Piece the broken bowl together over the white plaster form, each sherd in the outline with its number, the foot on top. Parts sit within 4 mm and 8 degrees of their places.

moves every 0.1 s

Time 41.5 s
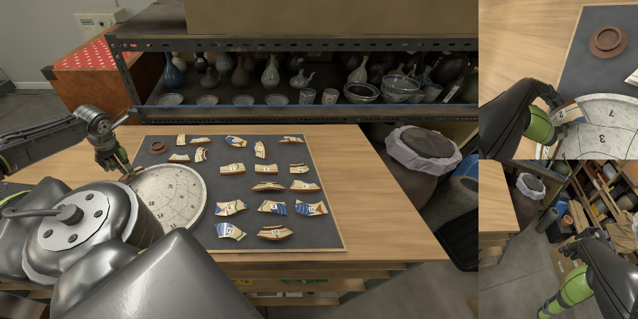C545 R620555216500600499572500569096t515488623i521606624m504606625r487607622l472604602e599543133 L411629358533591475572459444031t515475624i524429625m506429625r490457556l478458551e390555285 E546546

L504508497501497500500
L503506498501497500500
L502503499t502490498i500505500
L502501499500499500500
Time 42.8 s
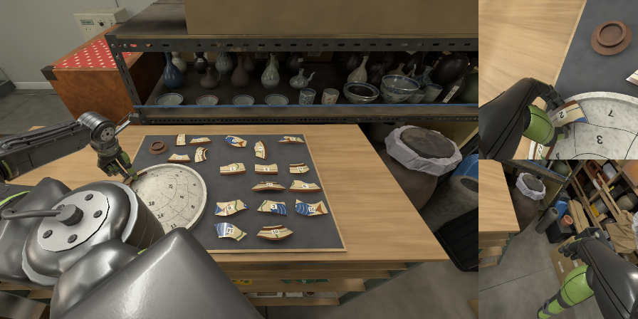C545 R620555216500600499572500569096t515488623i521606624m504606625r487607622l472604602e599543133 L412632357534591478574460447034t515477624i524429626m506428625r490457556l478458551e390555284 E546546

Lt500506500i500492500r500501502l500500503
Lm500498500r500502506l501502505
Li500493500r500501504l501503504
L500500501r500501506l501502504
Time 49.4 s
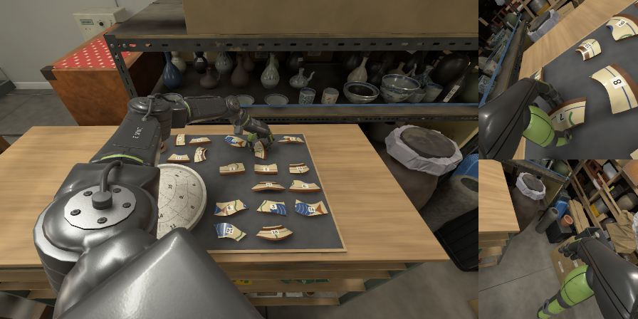C545 R620555216500600499572500569096t515488623i521606624m504606625r487607622l472604602e598543133 L523639398508600500401508487045t515485625i524425625m506424625r490460566l478461559e451566344 E546546

Lt501489498i499504499m500504499r500500497l501500497
Lt501489498i499505499m500506498
Lt501489498i499507499m500508498r500500497
Lm500507499r500500497l500500498
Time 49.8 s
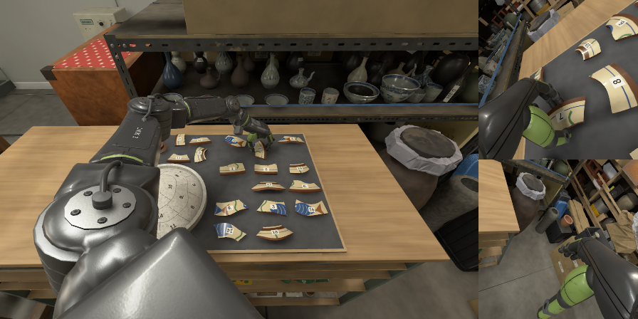C545 R620555216500600499572500569096t515488623i521606624m504606625r487607622l472604602e598543133 L523639398508600500401507487043t515483624i523425625m506425625r490460563l479461557e451566344 E546546

L500495499l501500498e500494501
L499490499r500500497l501499498
L499484500r500500497l500499498
L498480499500499501500
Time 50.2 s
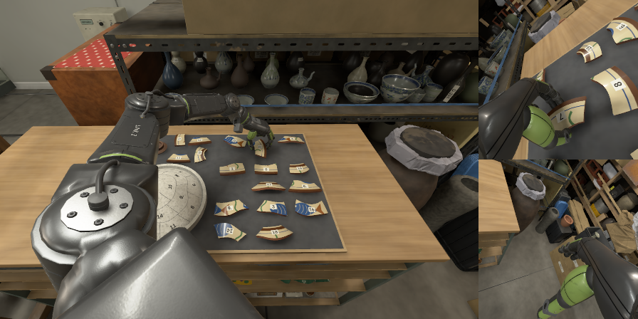C545 R620555216500600499572500569096t515488623i521606624m504606625r487607622l472604602e598543133 L523636398508600500401507487043t515483624i523426625m506425625r490460559l479460554e450563344 E546546

L494476498500496502500r500499498l500500498
L486474496500492503500
L470474493499484504500
L456475489498477506500r499499499l500499499
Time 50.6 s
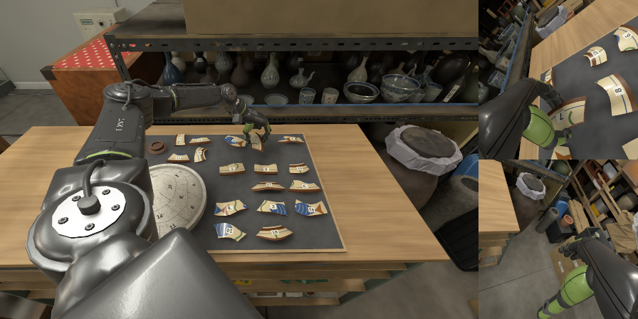C545 R620555216500600499572501569096t515488623i521606624m504606625r487607622l472604602e598543132 L517626397503600500403503474043t515483624i523426625m506425625r490459558l479460552e440556342 E546546

L448479486497473507500
L446484485497472507500
L445488486496473507500i500506499r500499499l500499499
L445490487495473506500
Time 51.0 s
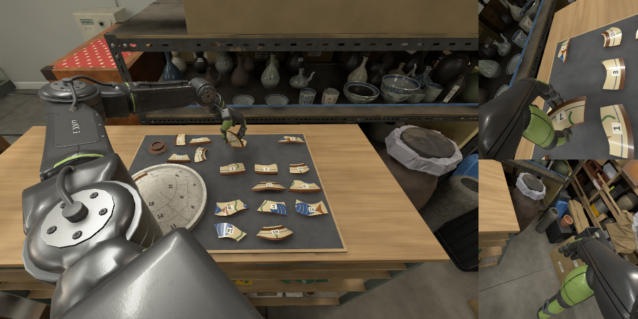C545 R620555216500600499572500569096t515488623i521606624m504606625r487607622l472604602e599543133 L494619391494600496421493439043t515483624i524426625m506425625r490458557l478459551e420551332 E546546

L445493487494473506500
L444495486494473506500
L444496486494473505500
L444498486493473504500e478504472
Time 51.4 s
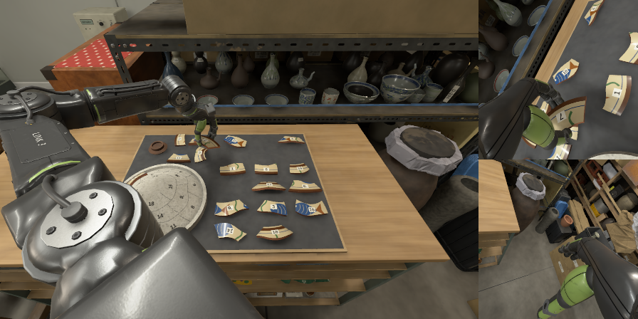C545 R620555216500600499572500569096t515488623i521606624m504606625r487607622l472604602e599543133 L470616385490598484452481414043t515483624i524426625m506425625r490458556l478458551e407551321 E546546

L445501485492473503500e480505473
L445503485492473503500e481504474
L445506484492473502500
L446509484492474501500
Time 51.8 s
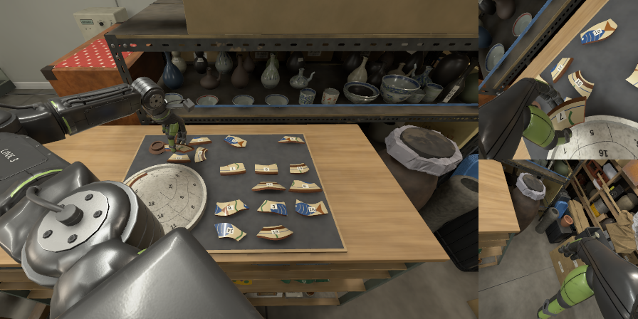C545 R620555216500600499572500569096t515488623i521606624m504606625r487607622l472604602e599543133 L446618378497595470491470405043t515483624i524426625m506425625r490458556l478458551e399553309 E546546

L453514484492474501500
L463518486492475500500
L479516490494481500500e498502494
L491512494497488500500
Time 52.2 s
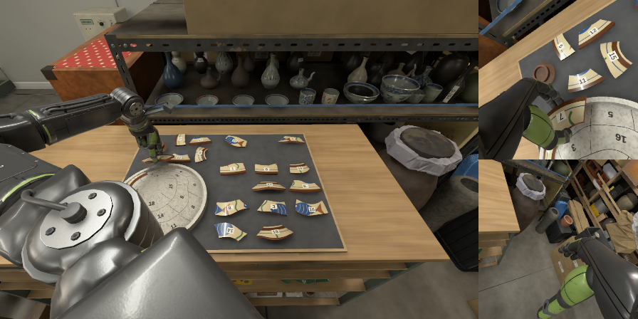C545 R620555216500600499572500569096t515488623i521606624m504606625r487607622l472604602e599543133 L430625372509592461523460411043t515483624i524426625m506425625r490458556l478458551e396553303 E546546

L499507498499495500500
L501502499
hold
hold
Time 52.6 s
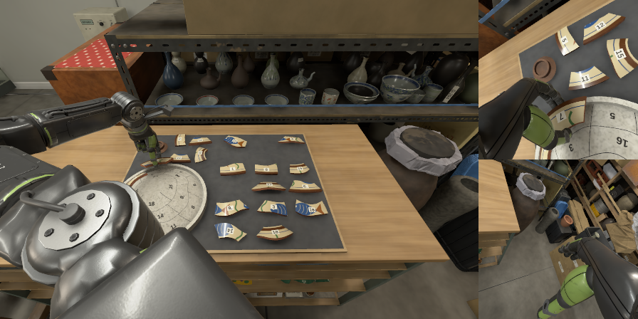C545 R620555216500600499572500569096t515488623i521606624m504606625r487607622l472604602e598543133 L429627371511591460528459413043t515483624i524426625m506425625r490458556l478458551e396553303 E546546

hold
hold
L502499500
L503499500
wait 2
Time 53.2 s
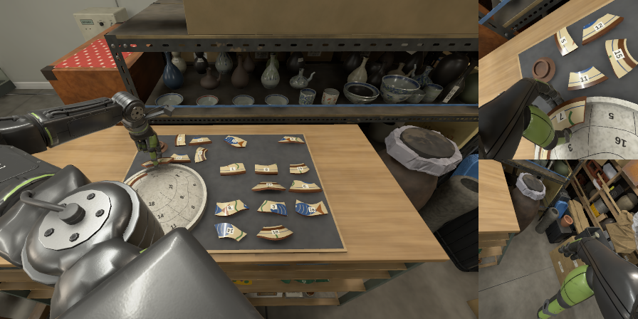C545 R620555216500600499572500569096t515488623i521606624m504606625r487607622l472604602e598543132 L430627371511591460527459413043t515483624i524426625m506425625r490458556l478458551e396553303 E546546

hold
L501503498
L501507495499500501500
L501509494
L502508495499500500500
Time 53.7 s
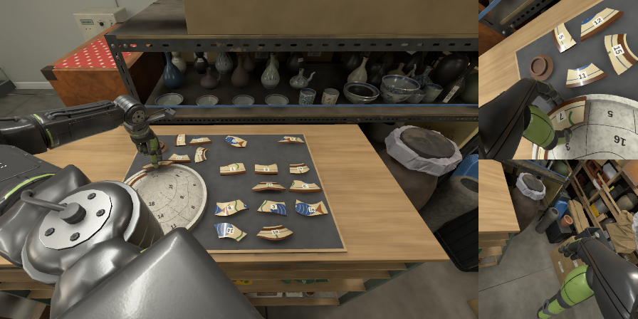C545 R620555216500600499572500569096t515488623i521606624m504606625r487607622l472604602e598543133 L430630370510591460528458413043t515483624i524426625m506425625r490458556l478458551e396553303 E546546

L501505497499500500500
L501502499
hold
hold
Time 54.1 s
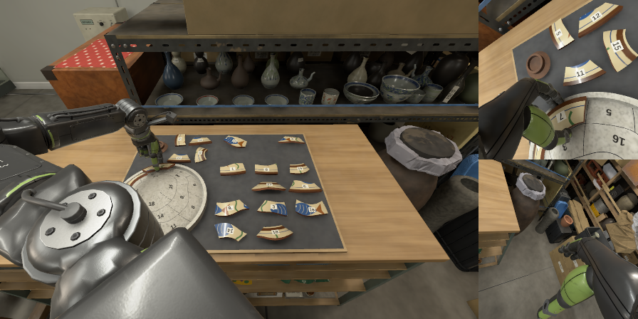C545 R620555216500600499572500569096t515488623i521606624m504606625r487607622l472604602e598543133 L430631369510591459528458414043t515483624i524426625m506425625r490458556l478458551e396553304 E546546

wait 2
L500498499
hold
L500499499
L500499499
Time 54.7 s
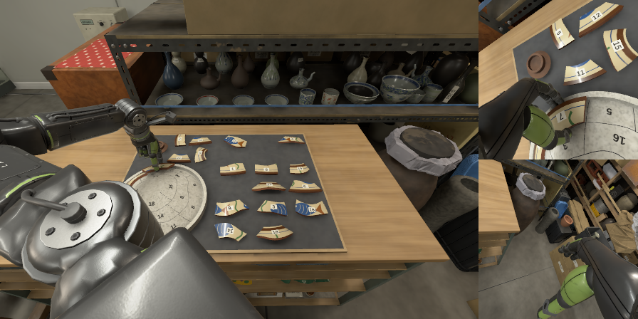C545 R620555216500600499572500569096t515488623i521606624m504606625r487607622l472604602e598543133 L430631369510591459528458414043t515483624i524426625m506425625r490458556l478458551e396553303 E546546

hold
Lm500507498r500499500
Lt500491499i500504499m500505498
Lt500497500i500501500m500502500r499500500
Lt500501500i500499500m500499500r500501500
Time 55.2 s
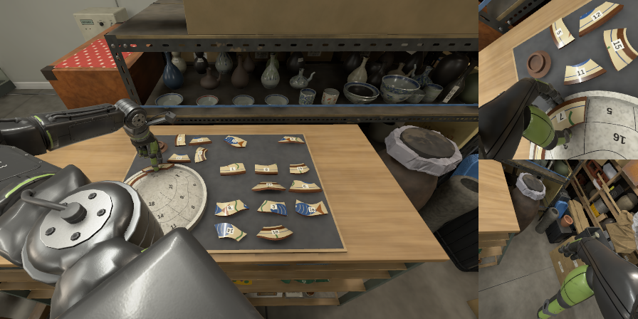C545 R620555216500600499572500569096t515488623i521606624m504606625r487607622l472604602e598543133 L430631368510591459528458414043t515484624i524426625m507425625r490457556l478458551e396553303 E546546

Lt500503500i500497500m500497500
Lt500505500i500495500m500495500
Lt500506500i500492500m500492500r500501504l500502504
Lt500503500m500495500l500501503
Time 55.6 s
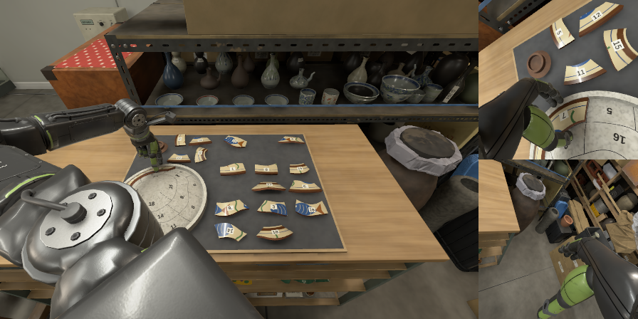C545 R620555216500600499572500569096t515488623i521606624m504606625r487607622l472604602e598543133 L430631369510591459528458414053t515488624i524422625m507419625r490458557l478459551e396553303 E546546

Li500494500r500501507l501502506
Li500494500r500501505l501501503
Lr500501505l500500503
L500500501r500500502l500500502
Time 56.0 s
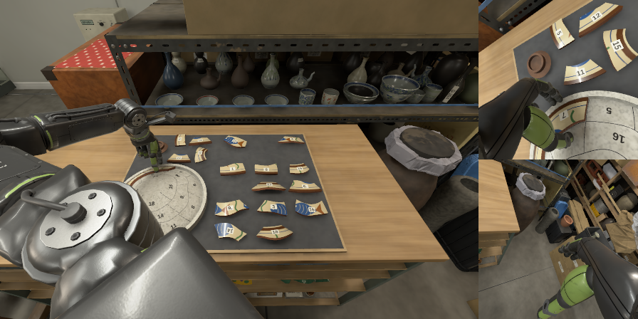C545 R620555216500600499572500569096t515488623i521606624m504606625r487607622l472604602e598543133 L430631369510591459528458414056t515489624i524419625m507417625r490460564l478460557e396553303 E546546

Li500494500r500500502
L500499502i500498500
L500496502i500502500l500500501
L500493503
